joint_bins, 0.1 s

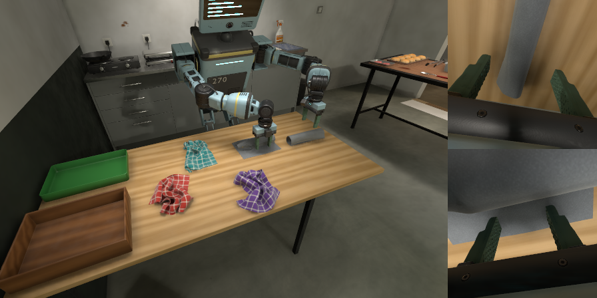R joints 101 1 -87 57 -104 84 -123, 577 11 29, 1 -1 -100, 1 100 -1, 60. L joints 105 41 -80 80 -98 92 -51, 585 278 113, -1 -1 -100, -100 0 1, 80. Torso joints 422. Base. Camera 1370 -480 681, -76 26 -59, 35 94 -4

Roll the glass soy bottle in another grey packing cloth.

128 129 128 131 128 128 130 138 128 128 128 128 128 128 128 185 128 128 128 128
